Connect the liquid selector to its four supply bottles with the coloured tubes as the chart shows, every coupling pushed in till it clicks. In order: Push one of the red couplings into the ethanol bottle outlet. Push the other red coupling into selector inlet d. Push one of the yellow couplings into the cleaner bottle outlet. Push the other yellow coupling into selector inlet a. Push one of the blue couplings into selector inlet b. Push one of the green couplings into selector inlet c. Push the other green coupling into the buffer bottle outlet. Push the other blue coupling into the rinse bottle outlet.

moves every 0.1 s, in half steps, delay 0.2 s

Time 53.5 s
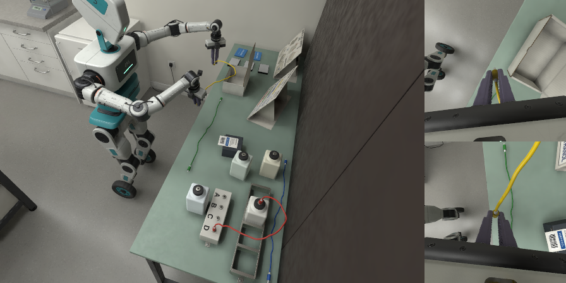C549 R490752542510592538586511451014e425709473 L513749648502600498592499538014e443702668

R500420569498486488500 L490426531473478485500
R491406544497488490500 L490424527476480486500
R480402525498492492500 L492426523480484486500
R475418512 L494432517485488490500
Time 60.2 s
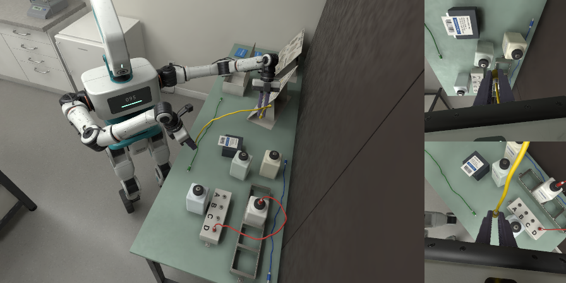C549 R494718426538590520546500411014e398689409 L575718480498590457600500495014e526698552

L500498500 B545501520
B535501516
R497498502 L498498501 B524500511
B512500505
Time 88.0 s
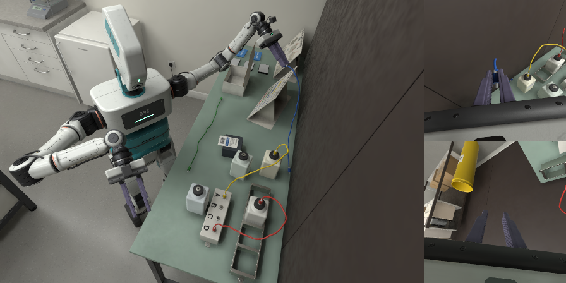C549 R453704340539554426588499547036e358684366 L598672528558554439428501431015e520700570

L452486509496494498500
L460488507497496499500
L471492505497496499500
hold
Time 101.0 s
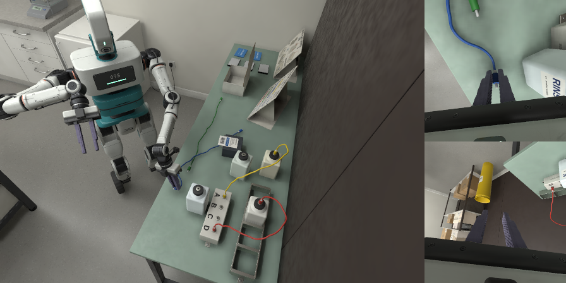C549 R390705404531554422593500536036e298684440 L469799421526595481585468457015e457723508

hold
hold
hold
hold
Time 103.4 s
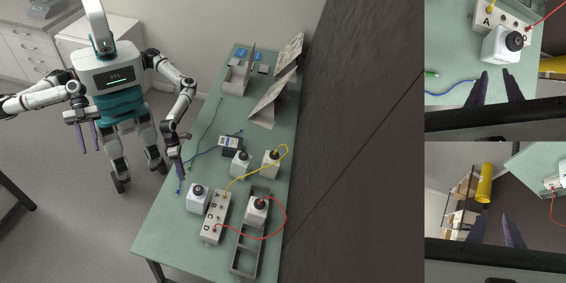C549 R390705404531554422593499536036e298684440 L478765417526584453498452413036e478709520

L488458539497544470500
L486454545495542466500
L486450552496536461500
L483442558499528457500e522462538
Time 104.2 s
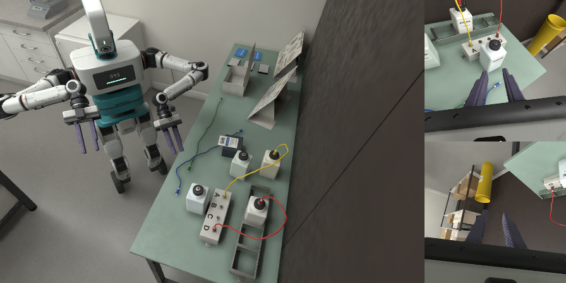C549 R390705404531554422593500536036e298683440 L471742440539565435431474433036e493697541

L521492553510490469500
L519520533507492480500
L510514513504494491500
hold
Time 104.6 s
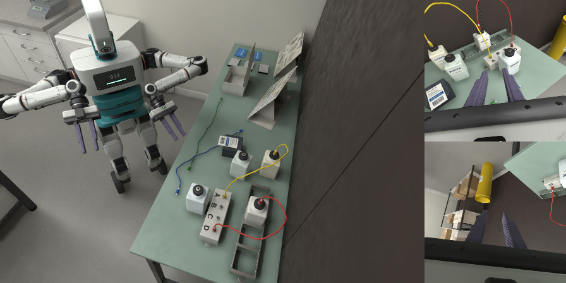C549 R390705404531554422593499536036e298684440 L474734453559555441430498429036e492689541

hold
hold
hold
hold
L502502499
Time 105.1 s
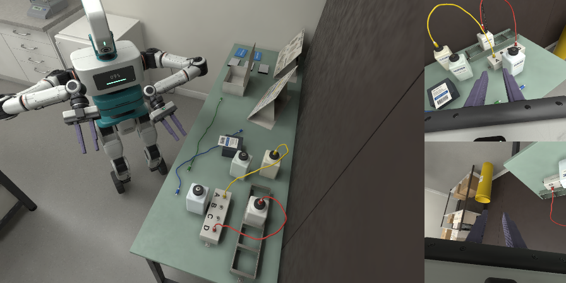C549 R390705404531554422593500536036e298684440 L475734454561554442431500427036e491689540

hold
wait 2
B500500503
B500500513
B500500526
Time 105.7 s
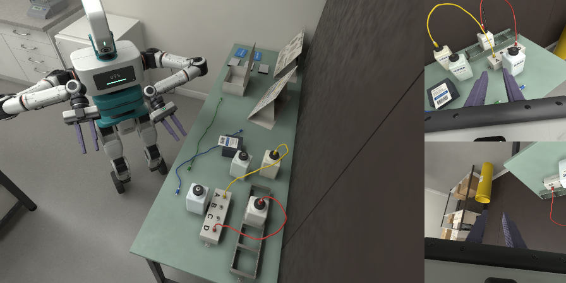C549 R390705404531554422593499536036e298684440 L475735453561554443431500427036e491689540

R503500501 L503500501 B500500539
L504500502 B500500551
R503500501 B500500560
L501500502 B500500567
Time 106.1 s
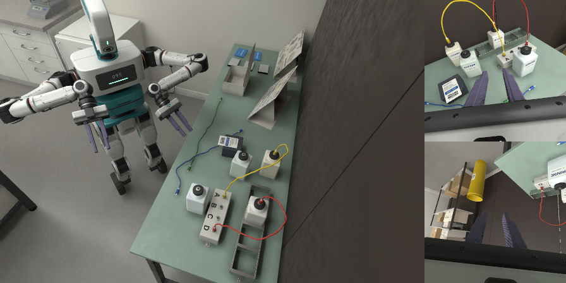C549 R404705407538554425589499545036e306684435 L484735464566554448438500421036e492689549

B500500571
R501500502 B500500573
B500500573
B500500569
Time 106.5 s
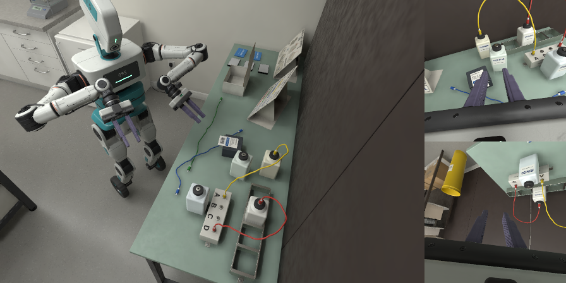C549 R434705418552554434578500562036e332684426 L500735491575554463456500410036e491689575

B500500562
B500500554
B500500544
R499500498 B500500532
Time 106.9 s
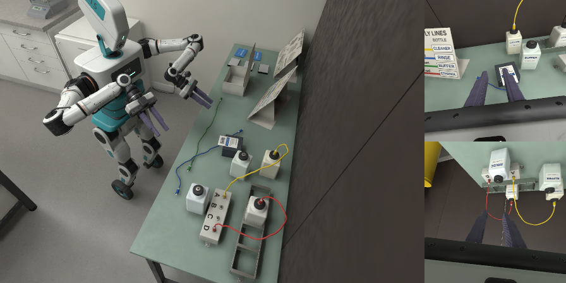C549 R460705435565554446564500577036e360684422 L510735520581554479475500403036e483689601

R498500497 L499500498 B500500518
hold
R496500498 L500500496
hold
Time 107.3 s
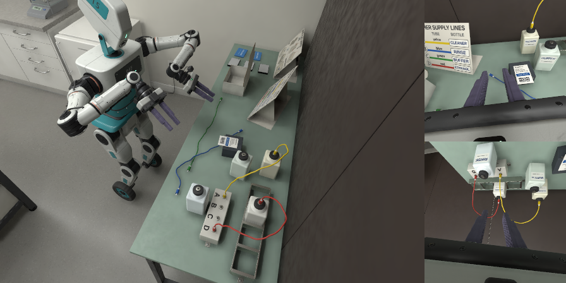C549 R470705443569554452558500582036e373684422 L512735532583554486483500401036e478689613

L500500500
hold
hold
hold
R527506482500502500500 L525526500500500500510
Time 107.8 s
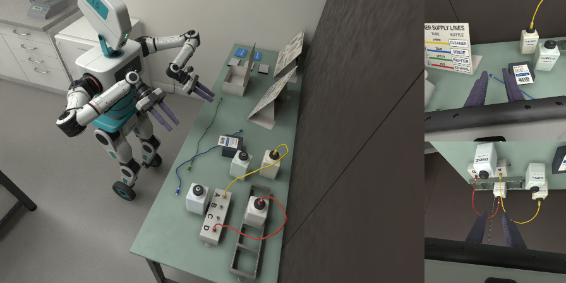C549 R469705443569554452558500582036e372684422 L512735531583554486483500401036e478689612

R556516466500506500500 L553554500500502500500
R573538451501512502500 L572574501499504503500
R573556447500518500500 L577582502499504503500
R555576448502526499500 L576586505499502503500e501538506
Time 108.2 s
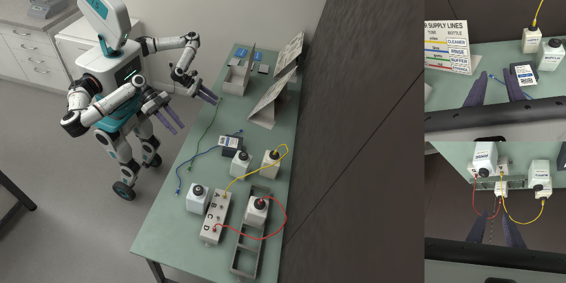C549 R475706439568554450559499580036e376685422 L518740531583554486483500401039e478693613

R535592452502530499500 L577588507500498504500e502534496
R518604460502534499500e525522507 L573592507499490507500e503540477
R512610468500540500500e558542529 L567596505500484509500e503546464
R509610476500546500500e576558544 L560600505500482509500e501548449
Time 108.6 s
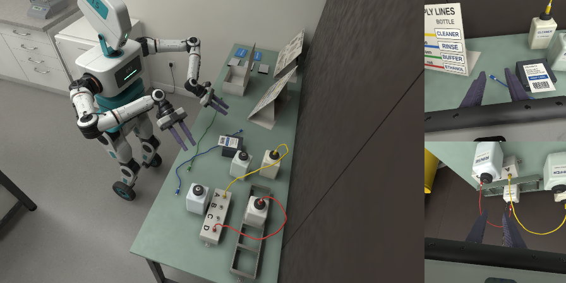C549 R488725427556556438575499566036e387691426 L537761533581558487484500401046e479701615

R507614484501550502500e578556557 L556602505500480509500e498550439
R492612493501552502500e576536565 L545590502499482507500
R471610502500552500500e568530567 L533572502500486504500
R458604508500552500500e555538565 L519540501
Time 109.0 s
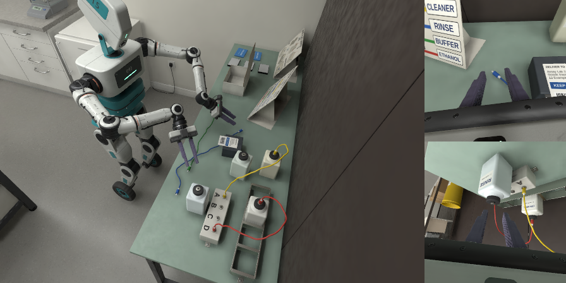C549 R490750422530556423593499536036e402701436 L550783534578563499499500400046e479712604

R449604511503552501500e545548562
R445602513503548501500e535554558 L499500498498500501500
R447598512501542502500e523560553
R456588507501530502500e512556541
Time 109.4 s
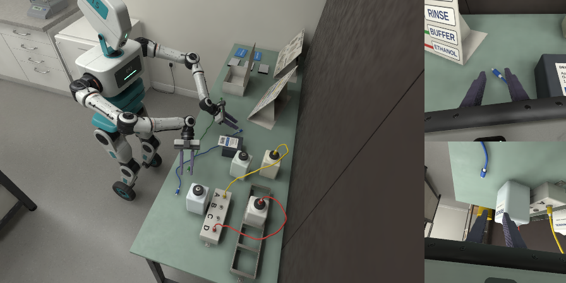C549 R482770423502557418600499502036e414710450 L554790534577564503503500400046e478717597

R466572501502520499500
R483540498502510499500
R496514500
hold
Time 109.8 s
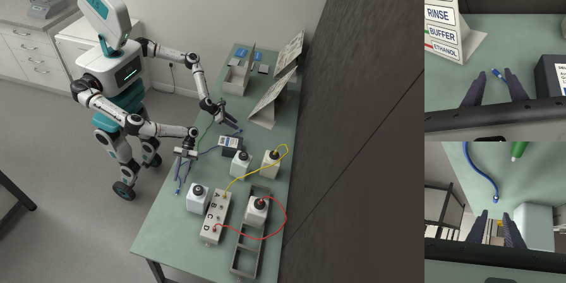C549 R471790424480557420597500476036e418721460 L553790534576564502503500400046e478717598

hold
hold
hold
R496518484 L520520498
R492536470 L537538500500498500500
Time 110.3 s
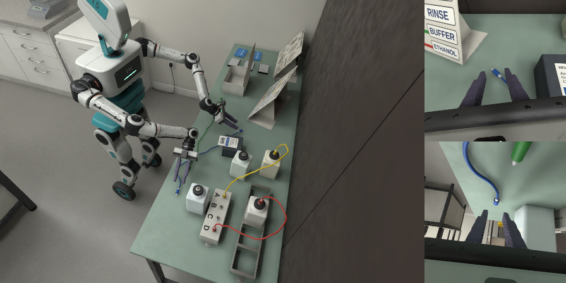C549 R471791424480558421597500476036e418723460 L553790534576564502503500400046e478717598

R493542467 L537544500
R495536475 L530538499500498500500
R495528487 L519532501
R498522492 L510526501
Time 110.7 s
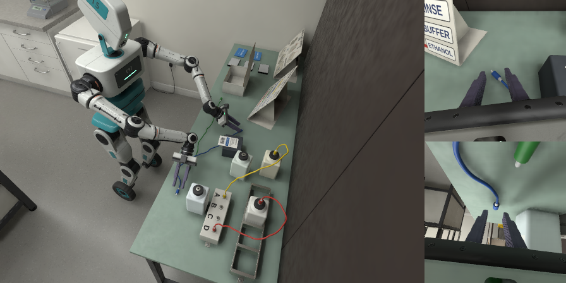C549 R470797419480558421597500475036e417726460 L559797534576565503504500400046e476721593

R500514496 L504514500
hold
hold
L500500500
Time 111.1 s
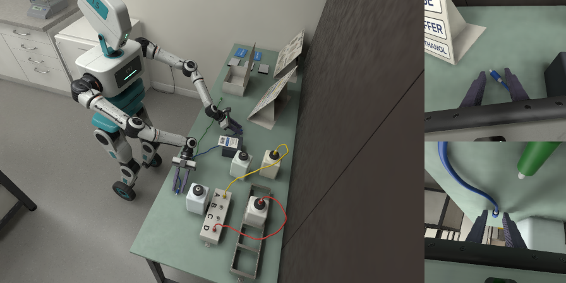C549 R469802417480558421597500476036e416729462 L562802534576565504505500400046e475725589

R500498500498500501464 L500500500499500498460
L500500500500500500460
L500500500500500500460
hold
L500500500500500500469
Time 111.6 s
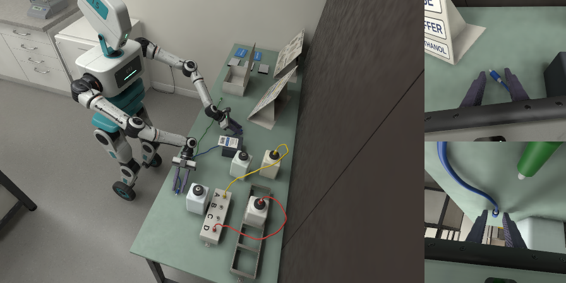C549 R469802417480557420597500476036e416729463 L562802534576564504505500400046e475725589

hold
hold
hold
hold
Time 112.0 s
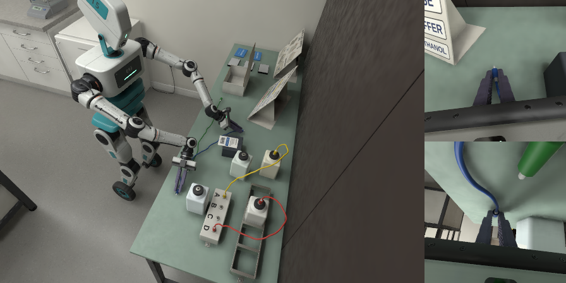C549 R469802417480557420597500476014e416729463 L562802534577564504505500400015e475725589

hold
R507464508503498494500 L484476509502498499500
R513426515505498485500 L467452519501498497500
R519406526514502471500 L459434528501496495500
R526408538521504460500 L456430532501494495500
R533414541527506455500 L458426535503492494500e511456547
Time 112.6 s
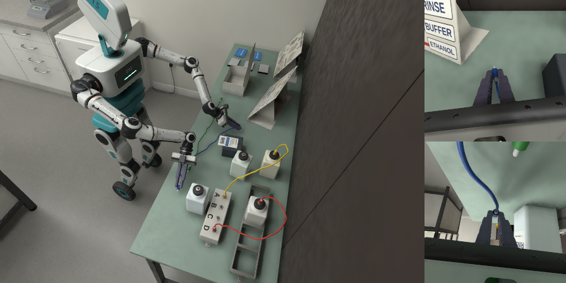C549 R471792420486561422597493477014e415723455 L557795537578563505506500400014e477722594

R533420541531506453500 L457426538503492494500e508454546
R531424542532508454500 L457424541503492494500
R530426540534508458500 L457422541504492495500
R531428538536510459500 L459422537502494496500
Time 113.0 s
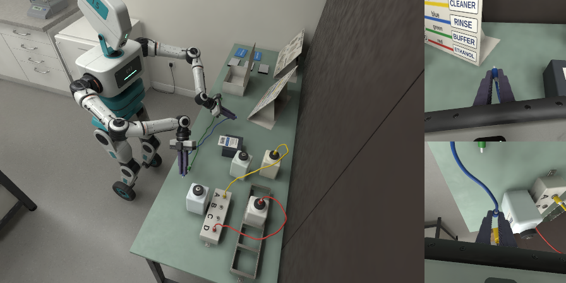C549 R478773429507577437589466469014e407711441 L548779545580559509510501401014e479713605

R530426533536510459500 L458424535501494497500
R527424531538510462500 L454426536502496499500
R526424529542508465500 L451428539501500502500
R526424529545508465500e463490475 L450430542500502504500e488458551
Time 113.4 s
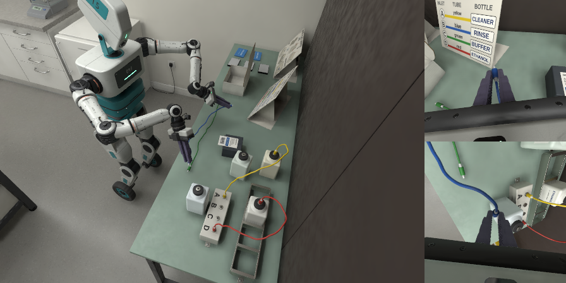C549 R484757437529586458573452452014e399706433 L538763552582557513514502401014e479705615

R524426530547506469500 L449436543499502505500
R523426533549504477500 L446438542499502507500
R524428537551504485500 L445440545499502507500
R522426543553502493500 L449440543498504508500
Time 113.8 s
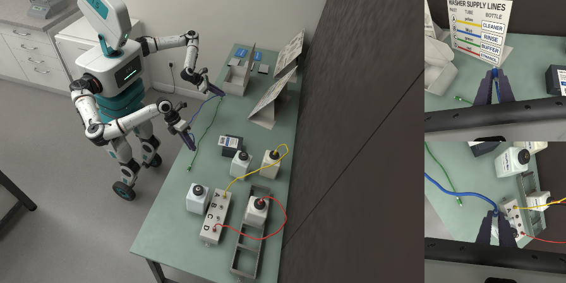C549 R489740444548587486559457431014e391704428 L527748561580559510512501401014e476697627

R520424546554500497500 L451442539498504508500
R514426545549500505500 L454448533
R508438539540498509500 L462456526500502504500
R505464525524498505500 L479474516
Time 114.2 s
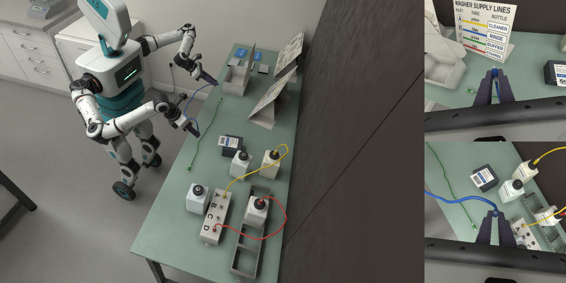C549 R494724453551583520556485419014e392702429 L515735570577563507509500400014e470692639

L494490506
hold
hold
hold
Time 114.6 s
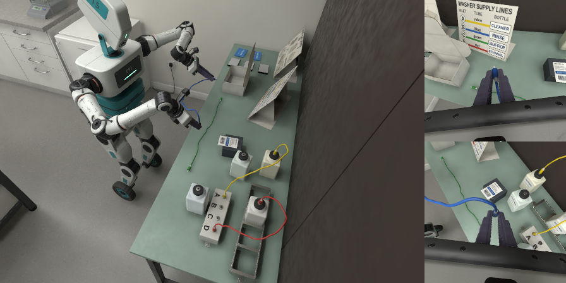C549 R495717458548581533557499418014e397699432 L511731573576564507508500400014e468691643

hold
R500500500501500502500
hold
hold
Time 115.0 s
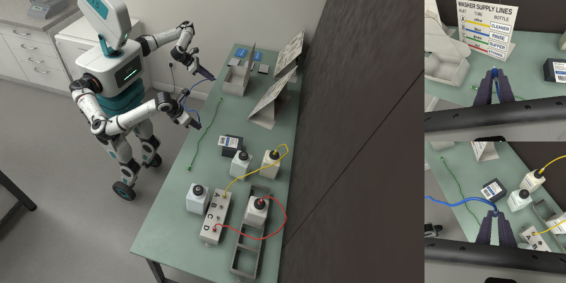C549 R495717457548581533557499418014e397699432 L512731573576564507508500400014e468690643

hold
hold
hold
hold
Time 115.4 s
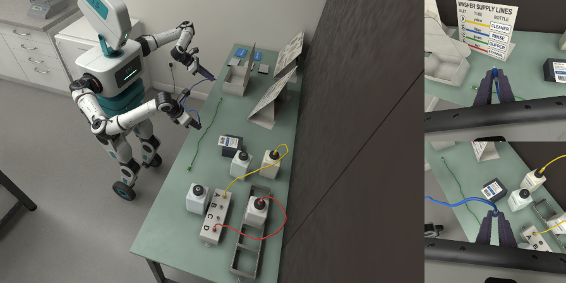C549 R495717457548582533557500418014e397699432 L511731573576564507508500400014e468690643

hold
hold
hold
hold
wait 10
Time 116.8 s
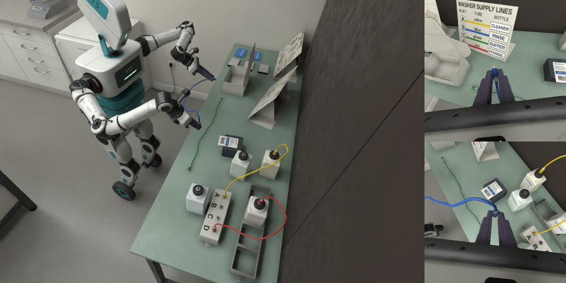C549 R495717457548582533557500418014e397699432 L512731573576564507508500400014e468690643

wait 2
B500500498
B500500492
B500500482
B500500472
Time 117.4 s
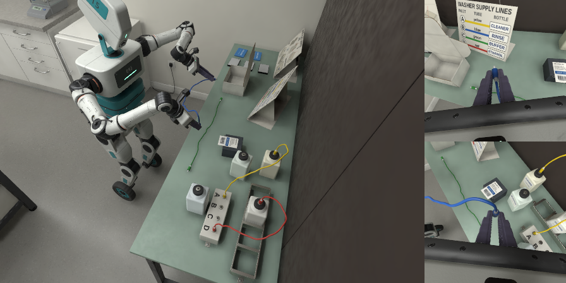C549 R495717457548582533557500418014e397699432 L512731572576564506508500400015e468690643

R498500497 L498498497 B500500463
B500500455
L499500498 B500500447
R497500499 B500500440
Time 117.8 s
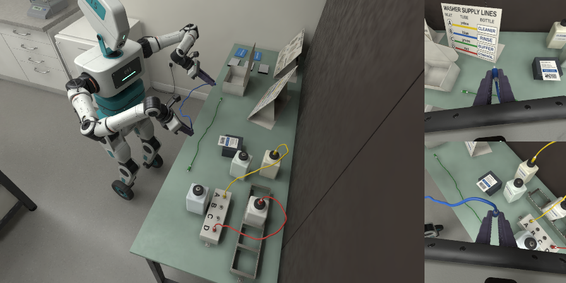C549 R484717445551582528549500413014e387699430 L512731558576564499498500400015e475690634

R497500499500502500500 L499500498 B500500434
B500500429
R499500498 B500500425
B500500422
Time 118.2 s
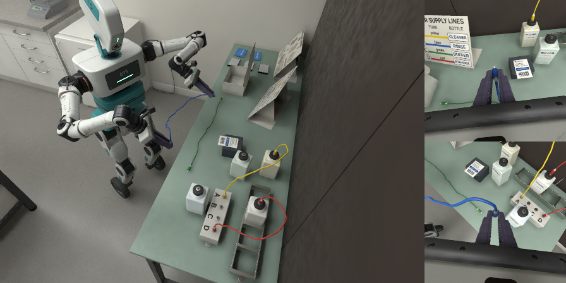C549 R461717424555581517531500405014e364699427 L510731530575564485480500402015e487690613

B500500420
B500500420
B500500422
L500500500 B500500424
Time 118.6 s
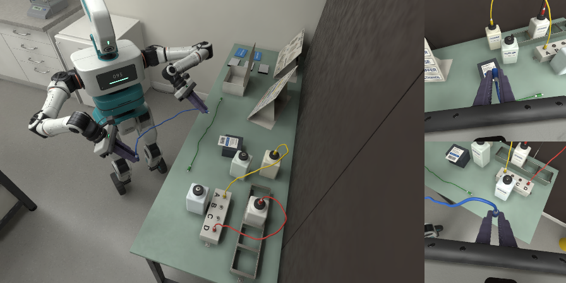C549 R432717407558581506510500400014e334699431 L502731500570564469460500409015e498690582

B500500427
B500500432
B500500438
B500500444
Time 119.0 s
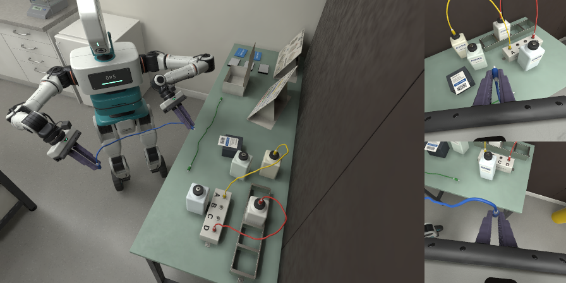C549 R391717394557581490484500401014e306699442 L483731466560564452437500422015e501690550

B500500451
R503500501 B500500460
L503500501 B500500469
B500500478
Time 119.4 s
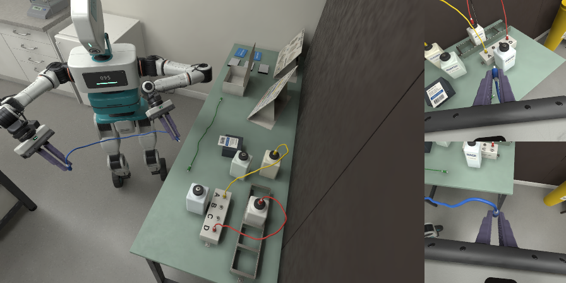C549 R365717392555581481468500405014e288699454 L467731448551564443425501433015e498690526

B500500488
R503500501501498502500 L501500502 B502500497
B510500500
R502500499500500500500 B522500500
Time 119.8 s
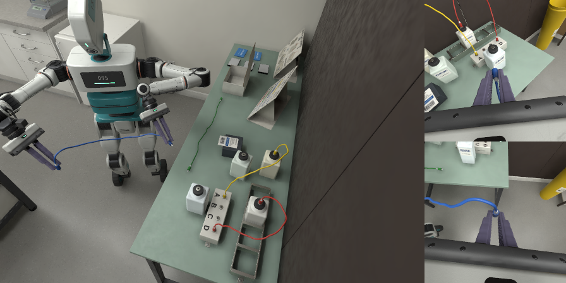C549 R356717393554581478463500407014e281699460 L461731442548564440422500438015e496690517

B534500500
L500502496 B545500500
B553500500
B559500500
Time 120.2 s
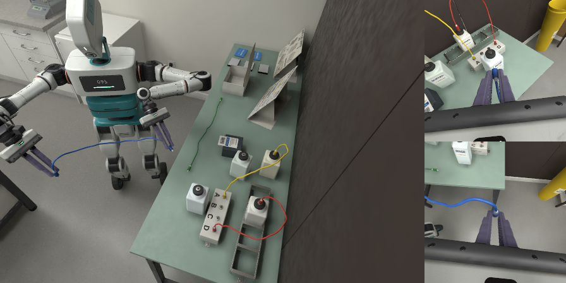C549 R358717382554582478463499407014e282699451 L463730432548564440422500438015e497691509

B562500499
B563500499
B562500500
B559500500
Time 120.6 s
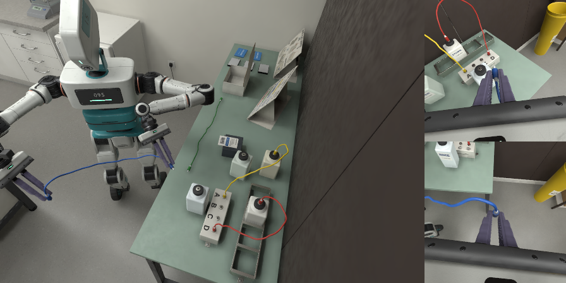C549 R362717356553582479463500407014e286699426 L467731405548564440422500438015e501690484

B553500500
B545500500
B535500500
B524500499
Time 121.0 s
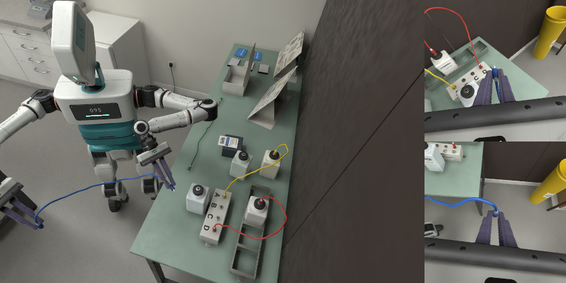C549 R366717330554582479463500407014e290699400 L471731380548565440422500438015e505690458

B512500500
B503500503
B499500509
R501498502 B499500518
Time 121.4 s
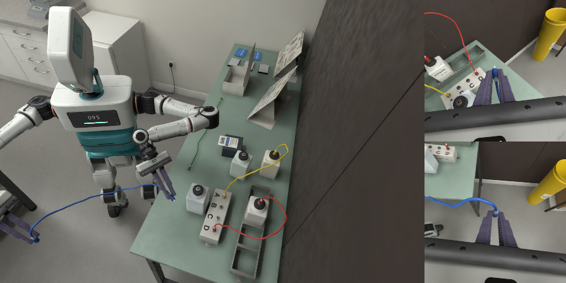C549 R367717321554582479463500407014e292699389 L472731371548565440422501438015e507690447

B500500528
R503502498 L503502501 B501500537
B501500544
B501500552
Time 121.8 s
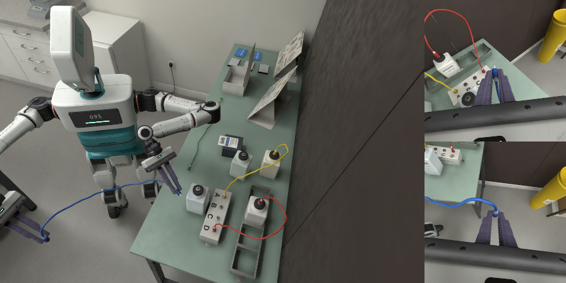C549 R378717322555582482469500405014e297699385 L479731379552564443426500433015e508690454

R503498501 B500500559
L503500501500498500500 B500500565
B500500569
R501500502 B500500574
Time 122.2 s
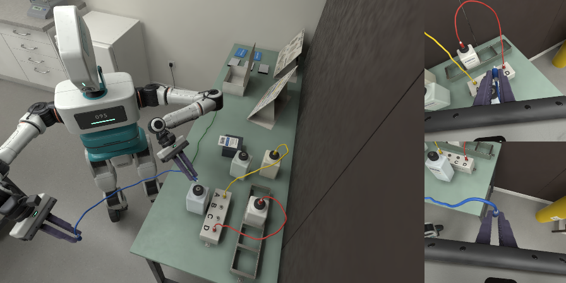C549 R405717324557582492486500401014e314698374 L495731397560564453438500421015e511691475

B500500577
B500500579
B500500580
B500500580
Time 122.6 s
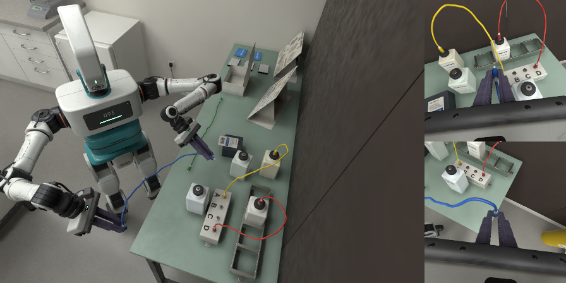C549 R441717335557582505509500400014e340698363 L512731427570564468458500409015e510691506

B500500579
B500500577
B500500574
B500500569
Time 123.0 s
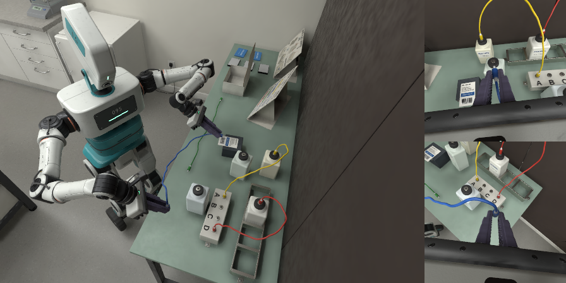C549 R475717356554582519533500405014e370698358 L522731462575564486482500402015e500691538

B500500564
B500500558
R499500498 B500500551
L499500498 B500500543
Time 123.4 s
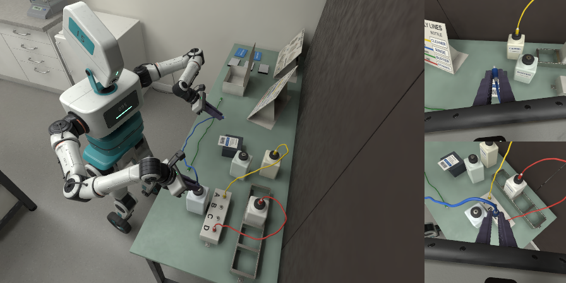C549 R499717379549582529551500414014e397698359 L523731493577564502502500400015e486691563

Le500492496 B500500535
R499500498 B500500527
L499498498 B500500518
R498498497 L501500497 B500500508
